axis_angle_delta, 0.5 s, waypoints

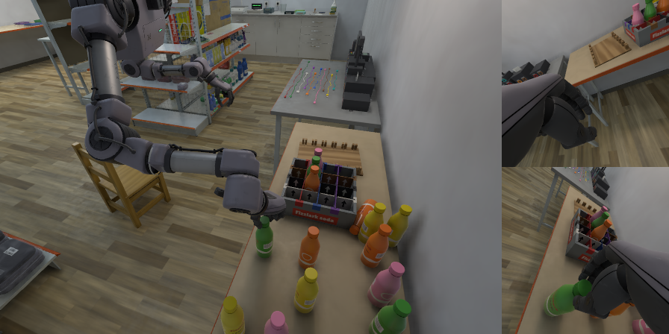R 444 -487 942, 0 0 -100, 62 78 0, 23, tips 15 26 124, 22 64 125, 5 64 125, -11 40 66, -27 38 58. L 267 276 965, 5 -11 -99, -100 3 -5, 20, tips 15 -29 124, 22 -64 125, 5 -65 125, -11 -41 66, -27 -38 60. Base. Camera 417 -938 1496, -1 78 -62, 100 0 -2

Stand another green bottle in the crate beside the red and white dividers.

right position: 0.3 0.5 2.8; gripper: 0.7; thumb: 0.2 2.6 -0.8; index: -0.1 -1.2 -0.4; middle: 0.0 -1.4 -0.6; ring: 0.0 0.0 -0.5; little: 0.0 0.0 -0.4
left position: 0.0 0.0 0.0; gripper: 2.1; thumb: 0.0 0.0 0.0; index: 0.0 -0.1 0.0; middle: 0.0 0.0 0.0; ring: 0.0 0.0 0.0; little: 0.0 0.0 0.0
base: 0.0 0.0 0.0
